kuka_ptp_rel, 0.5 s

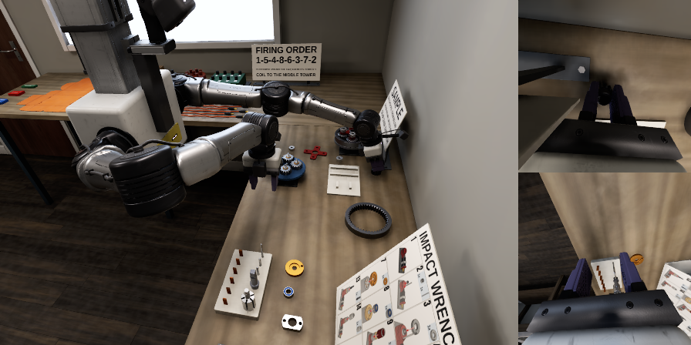R joints 117 35 -111 116 -72 77 -16, 448 -129 179, 0 0 -100, 100 1 0, 47. L joints 86 8 -103 26 96 -61 15, 789 186 37, 34 -3 -94, -8 -100 0, 21. Torso joints 426. Base. Camera 623 -770 727, -22 76 -61, 97 22 -8

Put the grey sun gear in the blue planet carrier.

R: PTP_REL {A1 0.14, A2 -0.04, A3 0.10, A4 -0.04, A5 0.21, A6 0.11, A7 -0.02}
L: PTP_REL {A1 5.65, A2 5.64, A3 -5.29, A4 14.24, A5 1.20, A6 -0.24, A7 9.28}
L: GRIP(12.7)
SET_torso({t1 -1.7})
